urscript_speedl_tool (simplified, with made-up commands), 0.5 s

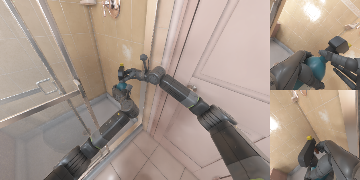R -70 293 488, -90 44 -1, 1 4 100, 82, tips 15 -2 124, 21 95 125, 4 95 125, -13 96 122, -28 97 106. L -74 371 490, 20 23 95, 98 1 -21, 75, tips 15 5 124, 21 -84 125, 4 -85 126, -13 -88 122, -28 -87 109. Base. Head -9 29. Camera 487, 2 63 78, 100 -3 0

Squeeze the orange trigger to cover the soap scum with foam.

right: speedl(in_tool([0.002, 0.009, 0.000, -0.01, 0.00, 0.00]), a=5)
right: rq_move(62)
right: set_thumb([0.000, 0.014, 0.002])
right: set_index([0.000, -0.006, 0.000])
right: set_middle([0.000, -0.004, 0.000])
right: set_ring([0.000, -0.007, -0.001])
right: set_little([0.000, -0.006, 0.002])
left: speedl(in_tool([0.003, -0.002, 0.006, 0.00, 0.00, 0.00]), a=5)
left: rq_move(97)
left: set_thumb([0.000, 0.000, 0.000])
left: set_index([0.000, 0.000, 0.000])
left: set_middle([0.000, 0.000, 0.000])
left: set_ring([0.000, 0.000, 0.000])
left: set_little([0.000, 0.000, 0.000])
set_base([0.000, 0.000, 0.000])
set_head([0.00, 0.00])
